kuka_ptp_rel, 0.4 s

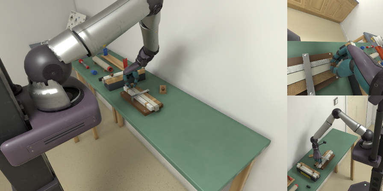R joints 6 68 36 82 -1 55 -118, 466 222 65, 0 0 -100, -70 71 0, 9, tips 14 32 124, 23 56 125, 6 57 125, -10 40 59, -21 40 54. Torso joints 832. Base. Camera -29 -531 594, 50 66 -56, 77 -63 -5

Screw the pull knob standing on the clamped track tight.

PTP_REL {A1 6.70, A2 -4.20, A3 2.79, A4 18.46, A5 16.31, A6 -37.64, A7 18.55}
GRIP(0.0)
SET_thumb({thumb_x 0.8, thumb_y 3.1, thumb_z -2.0})
SET_index({index_x -0.1, index_y -2.8, index_z -1.6})
SET_middle({middle_x -0.5, middle_y -1.1, middle_z -1.0})
SET_ring({ring_x -0.9, ring_y 1.2, ring_z -0.8})
SET_little({little_x -0.1, little_y 0.3, little_z -1.1})
